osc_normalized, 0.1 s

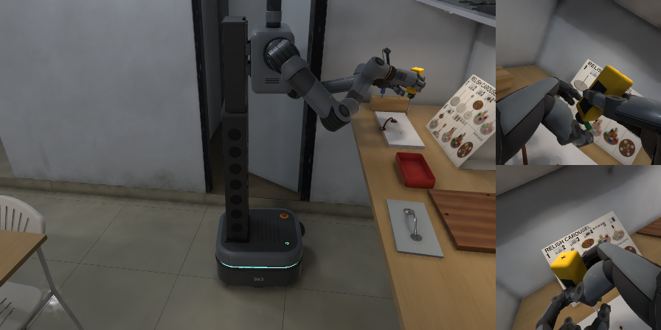R 677 4 247, 64 60 -48, 70 -72 2, 36, tips 22 19 124, 26 71 124, 6 71 124, -15 69 121. L 663 21 198, 49 -79 -38, -85 -53 1, 69, tips 17 -4 123, 27 -89 125, 6 -89 125, -13 -40 66. Base. Camera -16 -1586 702, -2 88 -48, 100 2 -1

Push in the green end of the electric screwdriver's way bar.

[0.000, 0.000, 0.000, 0.000, 0.000, 0.000, 0.56, 0.000, 0.000, 0.000, 0.000, 0.000, 0.000, 0.000, 0.000, 0.000, 0.000, 0.000, 0.000, 0.032, -0.015, -0.013, 0.000, 0.000, 0.000, -0.42, 0.000, 0.000, 0.000, 0.000, 0.000, 0.000, 0.000, 0.000, 0.000, 0.000, 0.000, 0.000, 0.000, 0.000, 0.000]
